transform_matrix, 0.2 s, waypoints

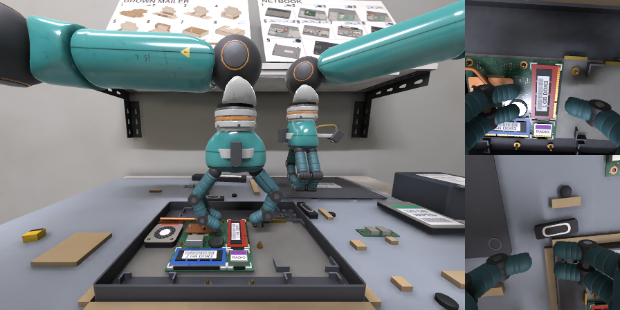R 523 -146 856, 0 0 -100, -100 5 0, 20, tips 0 -19 130, 12 18 131, -12 18 131. L 421 -5 834, 0 0 -100, 0 -100 0, 44, tips 0 31 132, 12 -31 135, -12 -31 135. Base. Head 0 8. Camera 189 0 977, 99 0 -14, 0 -100 0
right matrix: -0.054 -0.999 0.003 0.523 -0.999 0.054 -0.001 -0.146 0.001 -0.003 -1.000 0.856; gripper: 0.020; thumb: 0.000 -0.019 0.130; index: 0.012 0.018 0.131; middle: -0.012 0.018 0.131
left matrix: 1.000 0.000 0.001 0.421 0.000 -1.000 -0.003 -0.005 0.001 0.003 -1.000 0.834; gripper: 0.044; thumb: 0.000 0.031 0.132; index: 0.012 -0.031 0.135; middle: -0.012 -0.031 0.135
base: 0.000 0.000 0.000
head: -0.002 0.138

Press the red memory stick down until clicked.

left matrix: 1.000 0.000 0.001 0.421 0.000 -1.000 -0.002 -0.005 0.001 0.002 -1.000 0.847; gripper: 0.071; thumb: 0.000 0.045 0.146; index: 0.012 -0.044 0.147; middle: -0.012 -0.043 0.147
